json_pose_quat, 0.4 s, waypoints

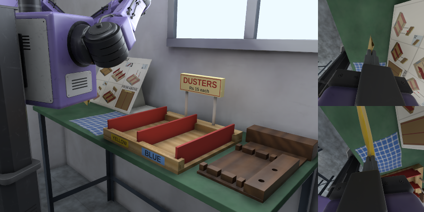R 423 106 171, 1 0 -100, 81 -59 1, 2. L 542 265 171, 0 0 -100, 80 -59 0, 2. Base. Camera -526 -658 349, 89 38 -25, 40 -92 2
{"right": {"position": [0.423, 0.106, 0.171], "rotation": [0.000, 0.892, 0.452, 0.006], "gripper": 0.002}, "left": {"position": [0.542, 0.265, 0.171], "rotation": [0.001, -0.893, -0.451, 0.001], "gripper": 0.002}, "base": [0.000, 0.000, 0.000]}

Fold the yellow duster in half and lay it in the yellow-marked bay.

{"right": {"position": [0.370, 0.046, 0.185], "rotation": [0.001, 0.957, 0.292, 0.000], "gripper": 0.003}, "left": {"position": [0.536, 0.157, 0.186], "rotation": [0.002, -0.957, -0.291, 0.000], "gripper": 0.003}}
